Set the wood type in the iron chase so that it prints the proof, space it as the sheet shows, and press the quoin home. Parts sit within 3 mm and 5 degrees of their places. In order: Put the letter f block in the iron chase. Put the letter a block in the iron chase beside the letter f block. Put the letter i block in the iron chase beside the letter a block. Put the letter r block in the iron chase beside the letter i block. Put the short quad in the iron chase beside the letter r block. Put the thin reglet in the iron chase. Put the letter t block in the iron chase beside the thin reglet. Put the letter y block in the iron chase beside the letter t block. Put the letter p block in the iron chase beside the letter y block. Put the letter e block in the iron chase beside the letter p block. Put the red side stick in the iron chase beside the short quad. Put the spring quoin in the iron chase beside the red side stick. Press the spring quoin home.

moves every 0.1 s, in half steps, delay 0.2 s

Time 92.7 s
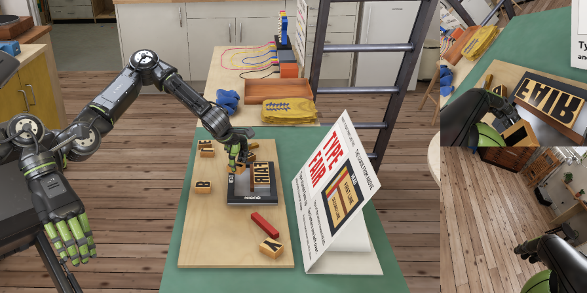C528 R425641421500600499565500424095t515488623i521606624m504606625r487607622l472604602e349603391 L509686566500600500457500410033t516478625i524430625m506430626r490457556l478458551e439610585

L508504523500468500500
hold
L498496500502500500500
hold
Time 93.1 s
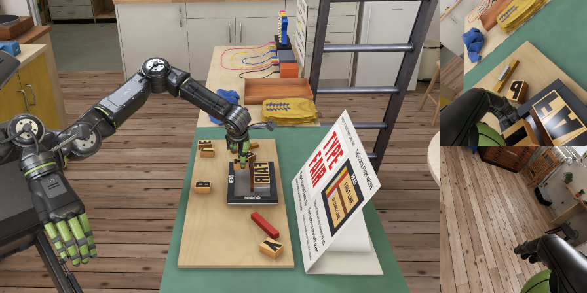C528 R425641421500600499565500424095t515488623i521606624m504606625r487607622l472604602e349603391 L513688575500600499496499400033t516478625i524430625m506430626r490457556l478458551e447615582

L498498498
L500502500501502506500t501480495
L500506504501502514500
L501506506500502516500
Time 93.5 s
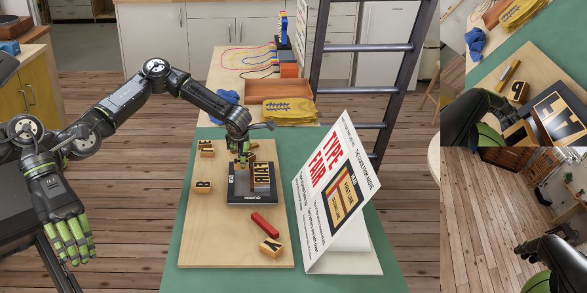C528 R425641421500600499565500424095t515488623i521606624m504606625r487607622l472604602e349603391 L513688575500600500496500400033t516478625i524430625m506430626r490457556l478458551e447615582

L502506504501502514500
L500508502501502508500
L498508502502500504500
L498508500
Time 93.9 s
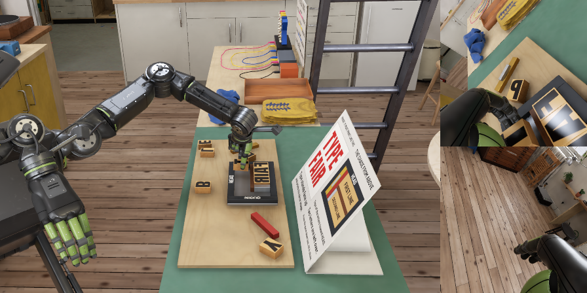C528 R425641421500600499565500424095t515488623i521606624m504606625r487607622l472604602e349603391 L513690576489599500495500400033t515477625i524430625m506430626r490457556l478458551e450619581

L502504498
L506502499
L508500499
L508500499
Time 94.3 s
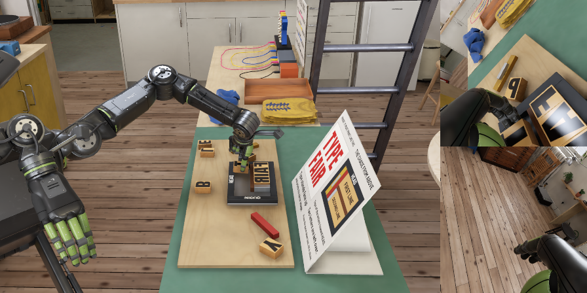C528 R425641421500600499565500424095t515488623i521606624m504606625r487607622l472604602e349603391 L513692576487599501495500400033t515477625i524430625m506430626r490457556l478458551e451620580

L502502500501502494500
L498506500499502488500
L496508500499500486500
L496510500499500488500
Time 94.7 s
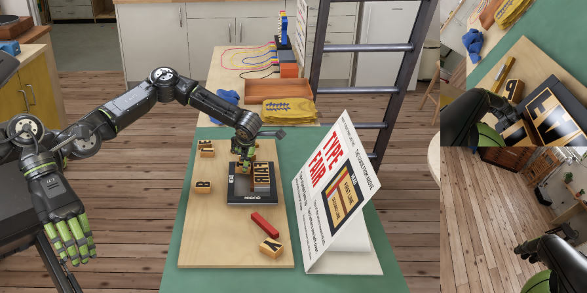C528 R425641421500600499565500424095t515488623i521606624m504606625r487607622l472604602e349603391 L515693576488599501495501400033t515478625i524430625m506430626r490457556l478458551e452621580

L494508499499500490500
L494508497499500492500
L496504498
hold
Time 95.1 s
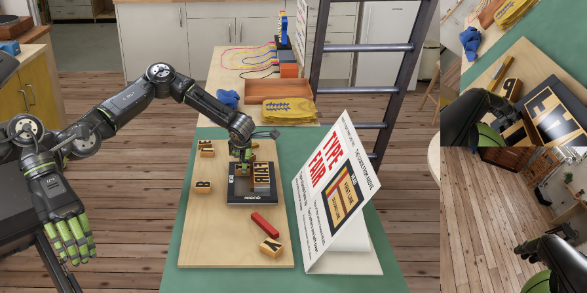C528 R425641421500600499565500424095t515488623i521606624m504606625r487607622l472604602e349603391 L514695576497600501495500400033t515477625i524430625m506430626r490457556l478458551e450618581

hold
Lt501484497i499508499m500507498
Lt500494499i500503499m500503499
Lt500501500i500499500m500499500
Lt500503500i500497500m500497500
Lt500504500i500496500m500496500
hold
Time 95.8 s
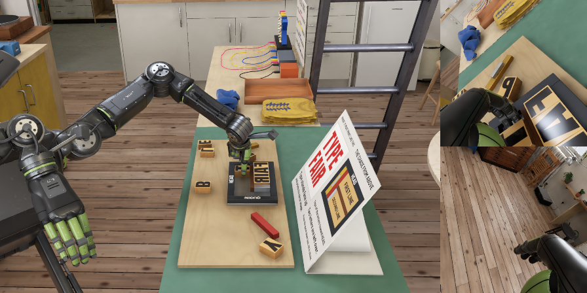C528 R425641421500600499565500424095t515488623i521606624m504606625r487607622l472604602e349603391 L514696576499600500495500400036t515479625i524429625m506428626r490457556l478458551e449618581

Lm500498500r500501502l500501501
Lt500500499r500500504l500502504
Lt500499500r500501503l501503504
Lr500501506l501501505
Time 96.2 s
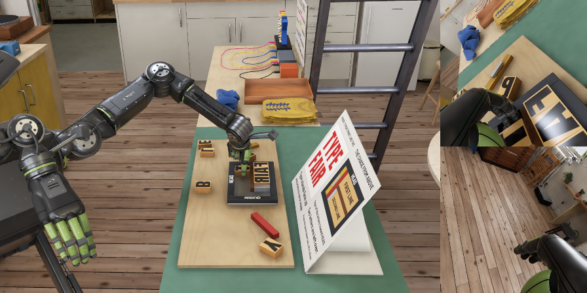C528 R425641421500600499565500424095t515488623i521606624m504606625r487607622l472604602e349603391 L514696576498600500495500400042t515482625i524425625m507425626r490458557l478459551e449618581

L498496500502500498500
L494494495518500498500r500501505l500500503
L489490491536500497500l501501502
L487492493538498498500l500500502
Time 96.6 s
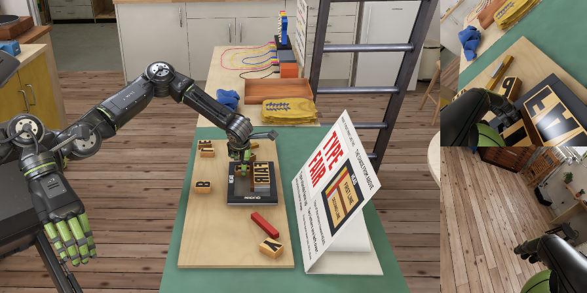C528 R425641421500600499565500424095t515488623i521606624m504606625r487607622l472604602e349603391 L514695576499600503495503400041t515481625i524425625m507425626r490459563l478460557e449618581

L490494499532498497500r500500501
L493496509518500498500l500500501
L496496520506500499500
L498496522
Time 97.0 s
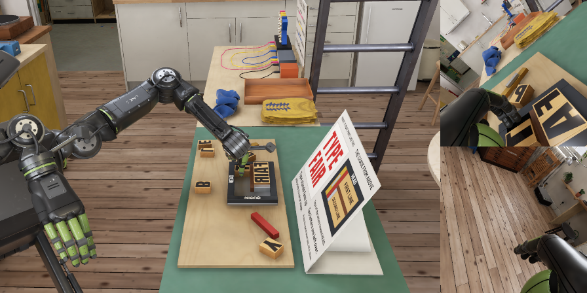C528 R425641421500600499565500424095t515488623i521606624m504606625r487607622l472604602e349603391 L512694576501596528496528404041t515481625i524425625m507425626r490460566l478461559e454622578

L498496520
L498498516
L499498512
L498496500
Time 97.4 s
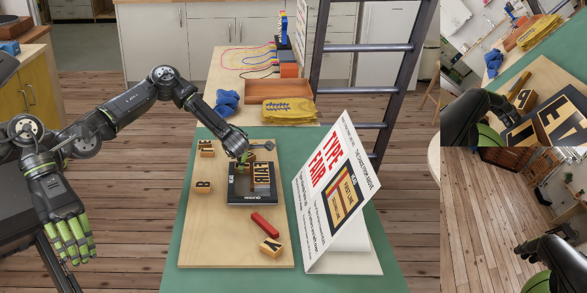C528 R425641421500600499565500424095t515488623i521606624m504606625r487607622l472604602e349603391 L512694581501596529496529404042t515482625i524425625m507425626r490460566l478461559e453620578

L497494490
L499480486t501497499
L499462486
L499466490
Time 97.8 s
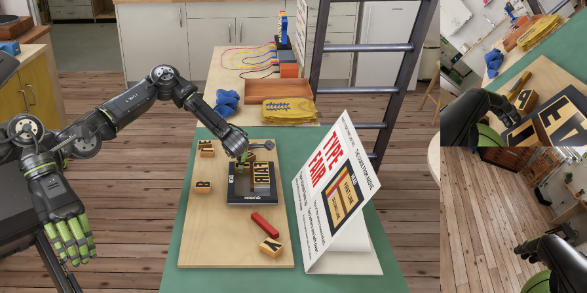C528 R425641421500600499565500424095t515488623i521606624m504606625r487607622l472604602e349603391 L512693580501596529496529404042t515482625i524425625m507425626r490460566l478461559e453620579

Lt500501500m500500499
hold
hold
L498498500
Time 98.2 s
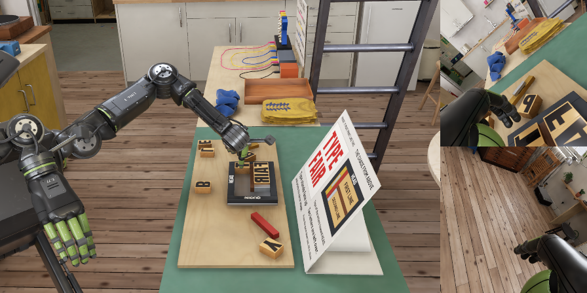C528 R425641421500600499565500424095t515488623i521606624m504606625r487607622l472604602e349603391 L512688579501596529496529404041t515481624i524425625m507425625r490460566l478461559e452618579

hold
hold
Le503482488
L498498500e506468478
Le506470478
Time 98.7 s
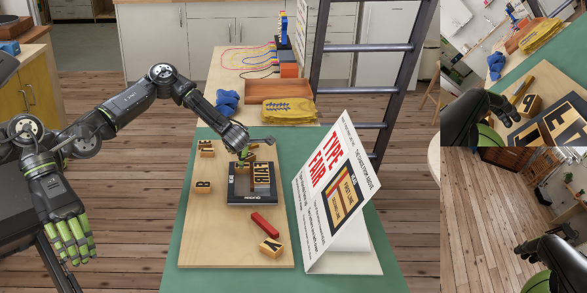C528 R425641421500600499565500424095t515488623i521606624m504606625r487607622l472604602e349603391 L512689579501596529496529404041t515481624i524425625m507425625r490460566l478461559e452618579

L498496500500500500500e506470476
Le507468473
Le506474476
hold
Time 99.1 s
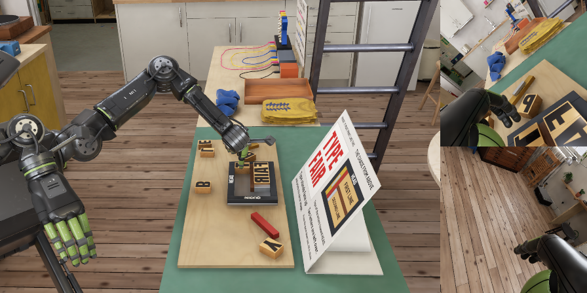C528 R425641421500600499565500424095t515488623i521606624m504606625r487607622l472604602e349603391 L512689579501596529496529404041t515481624i524425625m507425625r490460566l478461559e453611574

hold
hold
hold
B501501500
B507508500
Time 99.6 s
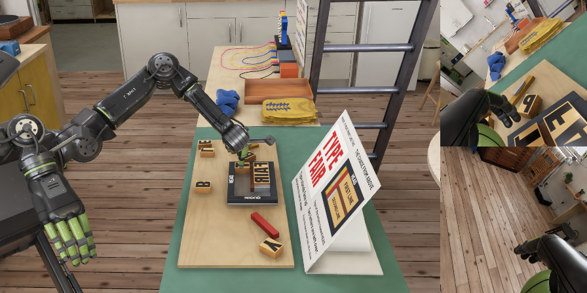C528 R425641421500600499565500424095t515488623i521606624m504606625r487607622l472604602e349603391 L512688579501596529496529404041t515481624i524425625m507425625r490460566l478461559e454608571

B515518500
L506504499 B521523500
B519521500
B510511500
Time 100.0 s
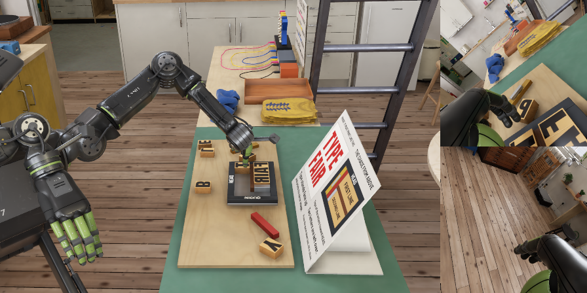C528 R431641421500600499565499424095t515488623i521606624m504606625r487607622l472604602e354603392 L517688579502596529496529404041t515481624i524425625m507425625r490460566l478461559e459608571

hold
hold
hold
hold
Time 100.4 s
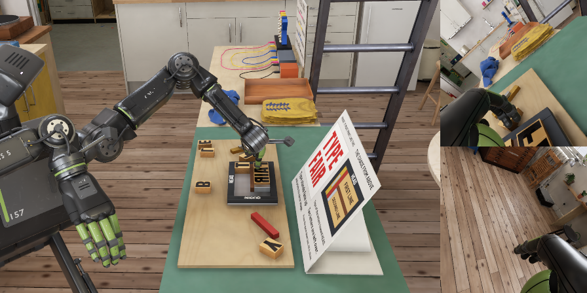C528 R438641421499600499565500424095t515488623i521606624m504606625r487607622l472604602e361603391 L524689578501596529496529404041t515481624i524425625m507425625r490460566l478461559e466608571

hold
hold
hold
hold
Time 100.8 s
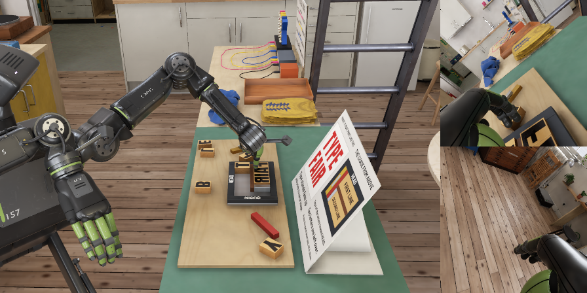C528 R438641421499600499565500424095t515488623i521606624m504606625r487607622l472604602e361603391 L524689579501596529496529404041t515481624i524425625m507425625r490460566l478461559e466608571

hold
L498494474496506502500t500503500i499497500m500497500
L501490446490512503500
L502484420487516505500
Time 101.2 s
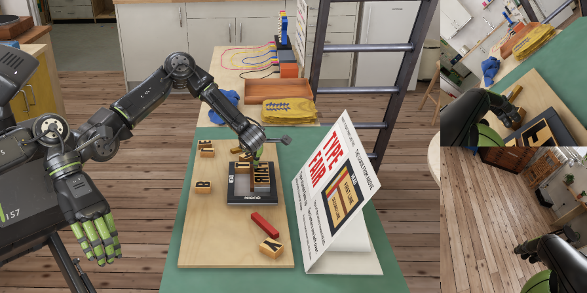C528 R437641421500600499565500424095t515488623i521606624m504606625r487607622l472604602e361603391 L524688578501596529495529404041t515481624i524425625m507425625r490460566l478461559e466608571

L501482404485518505500i500499500
L500484396484520504500
L500488394484522504500e519518488
L500490396485522505500e524520482
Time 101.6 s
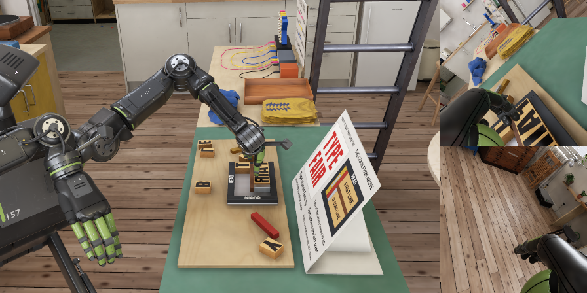C528 R437641421500600499565500424095t515488623i521606624m504606625r487607622l472604602e361603391 L524686559501598519482518403047t515484624i523422625m507422625r490460566l478461559e467609570

L500492396488522503500e529520475
L502494394488522501500e530510463
L502498394490522501500e529494449
L502498394490522501500e526480438
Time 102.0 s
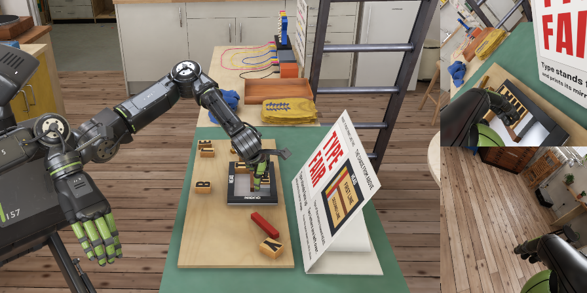C528 R437641421500600499565500424095t515488623i521606624m504606625r487607622l472604602e361603391 L525684536500600509466509406047t515484624i523422625m507422625r490460566l478461559e472613566

L500500394490522501500
L500504394492522501500
L502506394494522499500
L502508394496522500500
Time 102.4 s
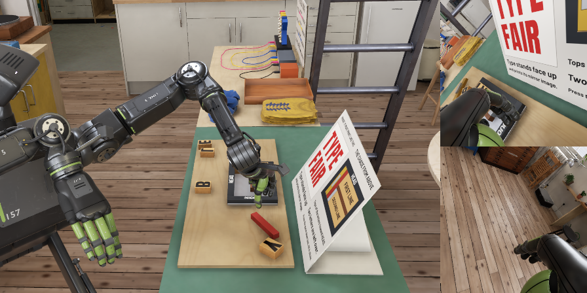C528 R437641421500600499565500424095t515488623i521606624m504606625r487607622l472604602e361603391 L525685512500600503451502413047t515484624i523422625m507422625r490460566l478461559e478610553

L502510396496520500500
L500508412496518500500
L498506434498514500500
L497502464498508500500
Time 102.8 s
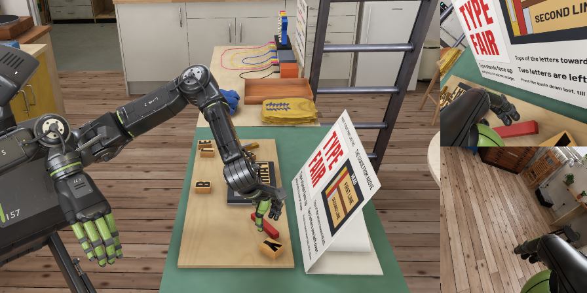C528 R437641421499600499565500424095t515488623i521606624m504606625r487607622l472604602e361603391 L526687489500600501438500422047t515484624i523422625m507422625r490460566l478461559e481606534

hold
hold
hold
L498498500
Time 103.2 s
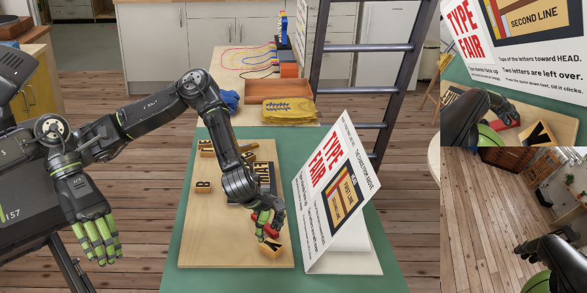C528 R437641421500600499565500424095t515488623i521606624m504606625r487607622l472604602e361603391 L526688482500600500434500425047t515484624i523422625m507422625r490460566l478461559e482606526

hold
L500506498
L505518494
L507528493500498498500
